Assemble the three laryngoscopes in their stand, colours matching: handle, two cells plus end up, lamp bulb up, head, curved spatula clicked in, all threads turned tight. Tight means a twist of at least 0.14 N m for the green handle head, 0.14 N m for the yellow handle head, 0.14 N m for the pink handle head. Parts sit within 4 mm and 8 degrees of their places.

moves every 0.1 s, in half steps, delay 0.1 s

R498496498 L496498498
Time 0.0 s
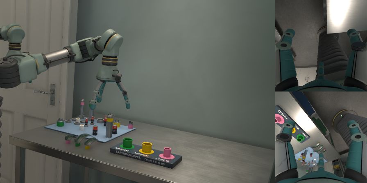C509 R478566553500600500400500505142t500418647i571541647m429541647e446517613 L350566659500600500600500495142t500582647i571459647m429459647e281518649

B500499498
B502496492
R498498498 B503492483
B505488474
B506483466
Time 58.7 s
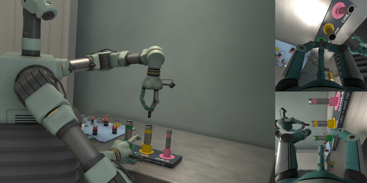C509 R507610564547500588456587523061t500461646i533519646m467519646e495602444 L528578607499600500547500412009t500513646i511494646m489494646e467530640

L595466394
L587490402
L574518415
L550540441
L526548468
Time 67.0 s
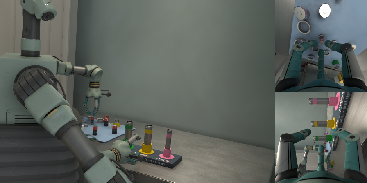C509 R507610565547500588456587523061t500461646i533519646m467519646e495602444 L447614713500600500547500412024t500520646i517490647m483490647e390547671

hold
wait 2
L500496496
L502496494
hold
hold
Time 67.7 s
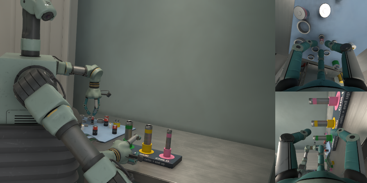C509 R507610565547500588456587523061t500461646i533519646m467519646e495602444 L447614713500600500547500412024t500520646i517490647m483490647e390547671

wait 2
L498506496500500502500
L500516496
L500522496
L500522496
L498518496
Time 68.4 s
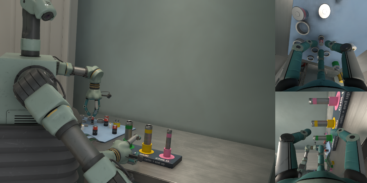C509 R507610565547500588456587523061t500461646i533519646m467519646e495602444 L447616713499600500547500412024t500520646i517490647m483490647e391547671

L498516496t500497500i496502500m504502500
L498512496t500496500
Lt500496500i495502500m505503500
L498502498t500496501i495503500m505503500
Lt500496501i495503500m505503500
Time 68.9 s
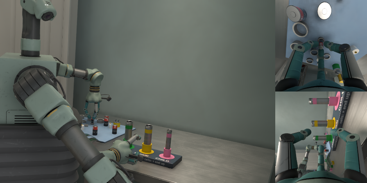C509 R507610565547500589456587523061t500461646i533519646m467519646e495602444 L447620712499600500547500412015t500516646i513492647m487492647e391548671

Lt500495500i495503500m505503500
Lt500498498i497502498m503502498
Lt500494496i492505495m508505495
Lt500491495i488507492m512507492
L500494496t500490495i487507492m513507492
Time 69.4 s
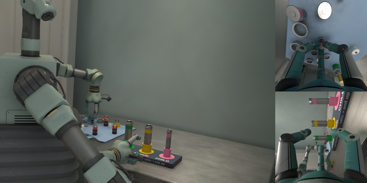C509 R507610565547500588456587523061t500461646i533519646m467519646e495602444 L447620713499600500547500412010t500514647i511494647m489494647e391548671

L500474496
L505454488
L524438466
L546434435
L568440408
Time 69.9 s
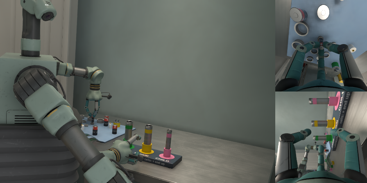C509 R507610565547500589456587523061t500461646i533519646m467519646e495602444 L448616711499600500547500412009t500514646i510494646m489494646e391547671

L582446391
L588452384e546490503
L588456380e556488504
L588456380e566488500
L588458380e574490497
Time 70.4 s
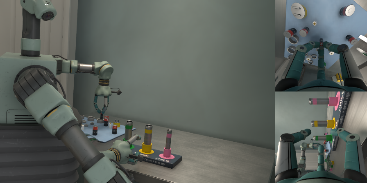C509 R507610565547500588456587523061t500461646i533519646m467519646e495602444 L464606692499600500547500412009t500514646i510494646m489494646e396545672

L588458380e585486494
L588458380e593488492
L588458380
L588456380
L588458380
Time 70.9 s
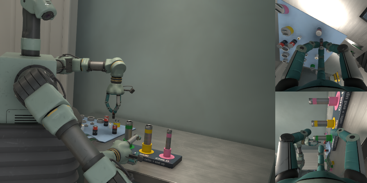C509 R507610565547500588456587523061t500461646i533519646m467519646e495602444 L481598669499600500547500412009t500514646i510494646m489494646e411543671

L590458380
L590456380
L590456380
L588458380
L588458380
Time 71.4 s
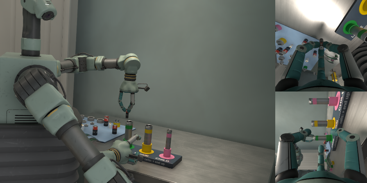C509 R507610565547500588456587523061t500461646i533519646m467519646e495602444 L500590647499600500547500412009t500514646i510494646m489494646e432539665

L588458380
L588458380
L588458380
L588458380
L588458380
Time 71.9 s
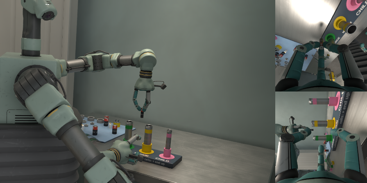C509 R507610565547500588456587523061t500461646i533519646m467519646e495602444 L518583624499600500547500412009t500514646i510494646m489494646e454534653

L588458380e602476387
L588460380
L586466382
L580490389
L569516404
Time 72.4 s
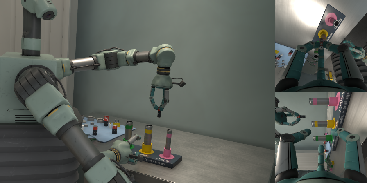C509 R507610564547500588456587523061t500461646i533519646m467519646e495602444 L536575601499600500547500412009t500514646i510494646m489494646e474529631

L547540433
L525548464
L509538487
L500520498
hold
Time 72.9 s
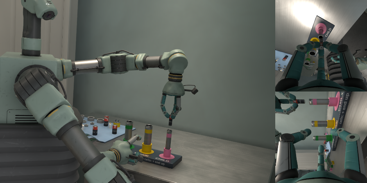C509 R507610564547500588456587523061t500461646i533519646m467519646e495602444 L546581588499600500547501412009t500514646i510494646m489494646e482532617

hold
hold
hold
hold
L496498504
L494498506
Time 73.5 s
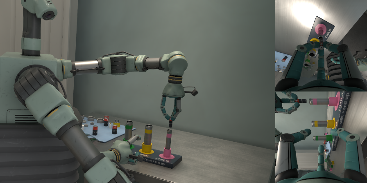C509 R507610564547500588456587523061t500461646i533519646m467519646e495602444 L546583588499600500547500412009t500514646i510494646m489494646e482533617

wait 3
L496498500
hold
hold
L496506502498500502500
L498512502
L498520502
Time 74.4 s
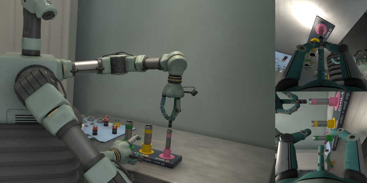C509 R507610564547500588456587523061t500461646i533519646m467519646e495602444 L545583588499600500547500412009t500514646i510494646m489494646e482533618

L498522502
L496528502
L496532502i489507493
L496536500
L496536500
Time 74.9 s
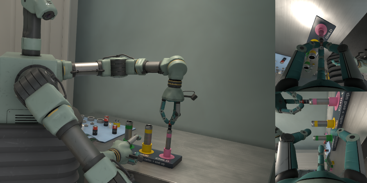C509 R507610564547500588456587523061t500461646i533519646m467519646e495602444 L546588589498600499547500412009t500514646i510494646m489494646e482536618

L496526500
hold
hold
hold
hold
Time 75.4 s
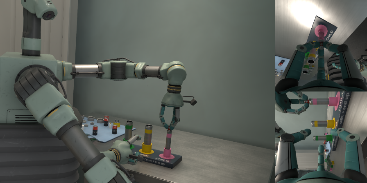C509 R507610564547500589456587523061t500461646i533519646m467519646e495602444 L546593589498600499547500412009t500514646i510494646m490494646e482539619

Lt500495498i494504497m506504497
L496496500t500500501i499500500m501500500
Lt500502500i501499500m499499500
Lt500503500i502499500m498499500
Lt500503499i503498499m497498499
Lt500504500i505497500m495497500
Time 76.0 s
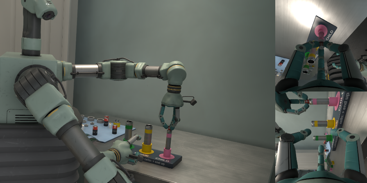C509 R507610564547500588456587523061t500461646i533519646m467519646e495602444 L545593588498600499547500412014t500517647i512493647m488493647e482539619

L498496502
Lm497498500
hold
L496492502
L492470505
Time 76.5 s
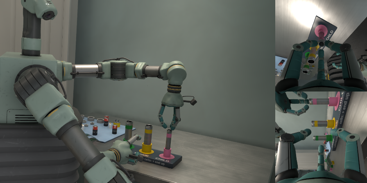C509 R507610564547500588456587523061t500461646i533519646m467519646e495602444 L546593589498600499547500412023t500520647i517490647m483490646e482539619

L483446517t500504500i503498500m497498500e491474511
L461442547t500506500i505497500m495497500e475476546
L438458580t500505500
L421486607
L412510618
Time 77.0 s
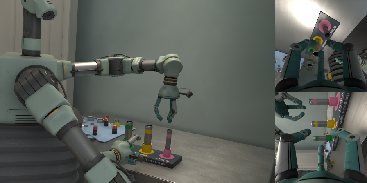C509 R507610564547500589456587523061t500461646i533519646m467519646e495602444 L540585596499600499547500412033t500525647i521488647m479488646e479536625

L410528620
L410534620
L410536618
L408536618
L408536618e402532580
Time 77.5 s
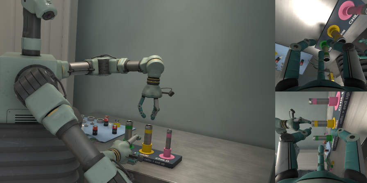C509 R507610564547500589456587523061t500461646i533519646m467519646e495602444 L523591619499600499547500412035t500526647i522488647m478487646e462539647

L410534618e397526571
L410536618502500500500e397528565
L410536618e396520557
L410536616
L410534616
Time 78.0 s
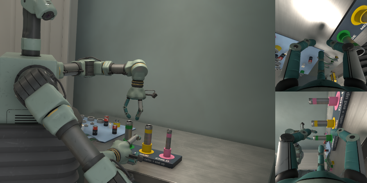C509 R507610565547500589456587523061t500461646i533519646m467519646e495602444 L506598643499600499547500412035t500526647i522488647m478487646e441544662

L412534616
L412536616
L414538612500500498500
L419542605
L439550578
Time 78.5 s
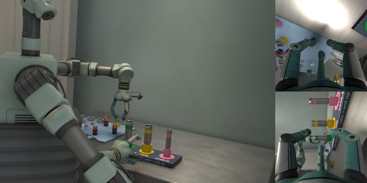C509 R507610565547500589456587523061t500461646i533519646m467519646e495602444 L489606666499600499547500412035t500526647i522488647m478487646e420546669

L461552547
L481540521
hold
L496506500502500500500
L498498498
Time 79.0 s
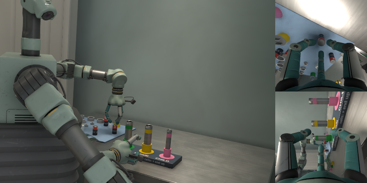C509 R507610565547500588456587523061t500461646i533519646m467519646e495602444 L482614674500600499547500412035t500526647i522488647m478487646e412549671

hold
hold
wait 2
L500496494
hold
L500496494
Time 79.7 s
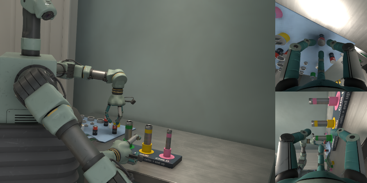C509 R507610565547500589456587523061t500461646i533519646m467519646e495602444 L482614674500600500547500412035t500526647i522488647m478487646e412549671

hold
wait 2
L498506498
L498516498
L498522498
L498522498
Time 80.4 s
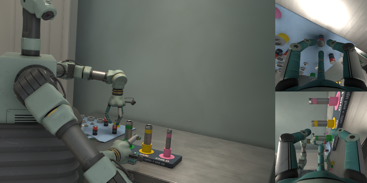C509 R507610565547500588456587523061t500461646i533519646m467519646e495602444 L482616674500600500547500412035t500526647i522488647m478487646e412550671

L498518498
L500516498t500495500i496502500m503502500
L500512498t500494500i495503500m504502500
L498508496t500494500i495503500m504502500
Lt500494500i495503500m504502500
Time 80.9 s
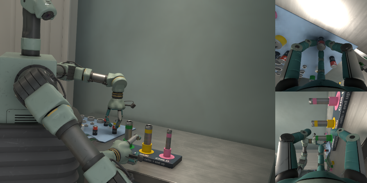C509 R507610565547500589456587523061t500461646i533519646m467519646e495602444 L483620674500600500547500412026t500520647i518490647m481489647e413552670

Lt500494500i495503500m504502500
Lt500499499i498501499m501501499
Lt500496497i493504496m506504497
Lt500492495i488507493m510507494
Lt500490495i487507493m512507494
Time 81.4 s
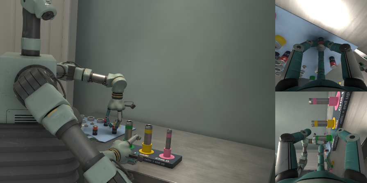C509 R507610565547500588456587523061t500461646i533519646m467519646e495602444 L482620674500600500547500412022t500518646i516491647m482490646e413552670

L500492498m512507494
L500474496
L503454490i488507494
L516434465
L530424436
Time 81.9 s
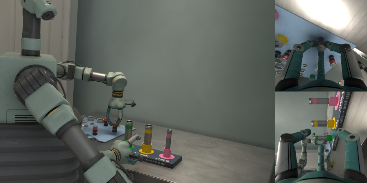C509 R507610565547500589456587523061t500461646i533519646m467519646e495602444 L483616673500600500547500412021t500517646i515491646m483490646e413550671

L548424407
L558428390
L562434380
L565436376
L565436374
